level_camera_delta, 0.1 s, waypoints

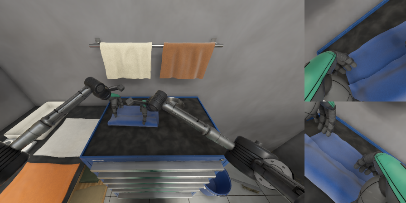R -52 415 404, -21 98 0, -18 -4 98, 78, tips 15 0 124, 21 93 125, 4 94 125, -12 94 122, -27 94 107. L -200 413 446, 10 98 -17, -6 -17 -98, 78, tips 15 0 124, 21 -93 125, 4 -93 125, -13 -93 122, -28 -94 107. Base. Head 0 36. Camera 578, 0 61 79, 100 0 0

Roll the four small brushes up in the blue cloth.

R501502499501500500499t500500500i500500500m500501500r500501500l500500500 L511501486508505495501t500500500i500500500m500499500r500500500l500499500 B500500500 E499500
